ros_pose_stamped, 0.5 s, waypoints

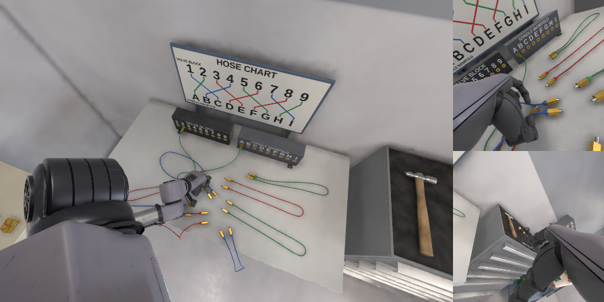R 406 -311 295, 48 -16 -86, 87 20 44, 96, tips 15 -12 123, 26 105 124, 5 106 125, -16 106 122, -40 102 103. L 217 336 45, 6 -10 -99, -87 -50 0, 13, tips 16 -27 109, 23 -66 110, 5 -44 74, -11 -40 66, -27 -38 60. Base. Head 62 62. Camera 190 57 896, 22 41 -88, 88 -47 0
right_pose: {position: {x: 0.4062, y: -0.3111, z: 0.2952}, orientation: {x: 0.623, y: 0.737, z: 0.097, w: 0.242}}
right_gripper: {position: 0.0960}
right_thumb: {thumb_x: 0.0151, thumb_y: -0.0121, thumb_z: 0.1230}
right_index: {index_x: 0.0259, index_y: 0.1055, index_z: 0.1244}
right_middle: {middle_x: 0.0050, middle_y: 0.1064, middle_z: 0.1253}
right_ring: {ring_x: -0.0161, ring_y: 0.1063, ring_z: 0.1217}
right_little: {little_x: -0.0397, little_y: 0.1021, little_z: 0.1031}
left_pose: {position: {x: 0.2167, y: 0.3357, z: 0.0448}, orientation: {x: 0.863, y: -0.501, z: 0.051, w: 0.031}}
left_gripper: {position: 0.0127}
left_thumb: {thumb_x: 0.0156, thumb_y: -0.0269, thumb_z: 0.1088}
left_index: {index_x: 0.0226, index_y: -0.0656, index_z: 0.1096}
left_middle: {middle_x: 0.0050, middle_y: -0.0435, middle_z: 0.0743}
left_ring: {ring_x: -0.0113, ring_y: -0.0403, ring_z: 0.0660}
left_little: {little_x: -0.0270, little_y: -0.0375, little_z: 0.0596}
base: {forward: 0.0000, left: 0.0000, turn_left: 0.000}
head: {pan: 1.078, tilt: 1.083}

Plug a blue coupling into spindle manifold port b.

right_thumb: {thumb_x: 0.0150, thumb_y: -0.0120, thumb_z: 0.1231}
right_index: {index_x: 0.0259, index_y: 0.1054, index_z: 0.1244}
right_middle: {middle_x: 0.0050, middle_y: 0.1063, middle_z: 0.1253}
right_ring: {ring_x: -0.0161, ring_y: 0.1062, ring_z: 0.1218}
right_little: {little_x: -0.0397, little_y: 0.1020, little_z: 0.1032}
left_pose: {position: {x: 0.2219, y: 0.3245, z: 0.0171}, orientation: {x: 0.856, y: -0.512, z: 0.055, w: 0.031}}
left_gripper: {position: 0.0125}
left_thumb: {thumb_x: 0.0148, thumb_y: -0.0271, thumb_z: 0.1082}
left_index: {index_x: 0.0223, index_y: -0.0657, index_z: 0.1097}
left_middle: {middle_x: 0.0050, middle_y: -0.0435, middle_z: 0.0741}
left_ring: {ring_x: -0.0113, ring_y: -0.0399, ring_z: 0.0655}
left_little: {little_x: -0.0270, little_y: -0.0375, little_z: 0.0589}
base: {forward: 0.0001, left: 0.0001, turn_left: 0.000}
